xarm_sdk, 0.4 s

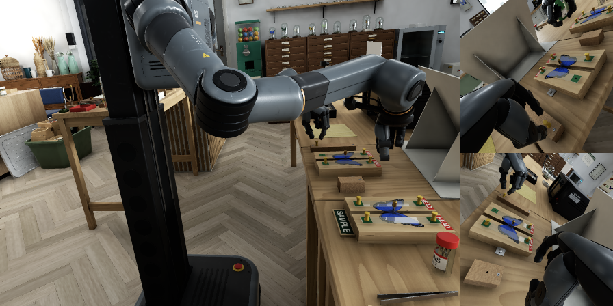R 580 -149 95, 1 0 -100, 34 94 0, 16, tips 17 24 108, 26 69 109, 6 43 74, -13 40 66. L 461 156 59, 6 -5 -100, -91 41 -8, 8, tips 17 -29 123, 25 -63 125, 6 -44 74, -13 -40 66. Base. Camera 323 -887 395, -16 92 -35, 99 13 -8
right.set_servo_cartesian([580.1, -149.0, 95.0, -180.0, 0.5, 160.4])
right.set_gripper_position(145)
right.move_thumb(16.8, 23.5, 107.8)
right.move_index(26.0, 69.3, 109.1)
right.move_middle(5.6, 43.5, 74.4)
right.move_ring(-13.1, 40.2, 66.2)
left.set_servo_cartesian([460.8, 156.5, 58.6, -175.5, -1.1, -114.4])
left.set_gripper_position(70)
left.move_thumb(17.0, -29.1, 123.4)
left.move_index(25.0, -63.3, 125.0)
left.move_middle(5.6, -43.7, 74.4)
left.move_ring(-13.1, -40.2, 66.4)
base.move(0.0, 0.0, 0.0)

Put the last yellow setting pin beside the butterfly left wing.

right.set_servo_cartesian([580.0, -148.9, 94.7, -179.9, 0.5, 160.4])
right.set_gripper_position(147)
right.move_thumb(16.8, 23.6, 107.8)
right.move_index(26.2, 69.3, 109.1)
right.move_middle(5.6, 43.5, 74.3)
right.move_ring(-13.3, 39.9, 66.3)
left.set_servo_cartesian([460.7, 154.8, 57.9, -175.5, -1.1, -114.3])
left.set_gripper_position(69)
left.move_thumb(17.1, -29.1, 123.4)
left.move_index(25.6, -64.1, 124.4)
left.move_middle(5.6, -43.7, 74.5)
left.move_ring(-13.3, -40.1, 65.9)
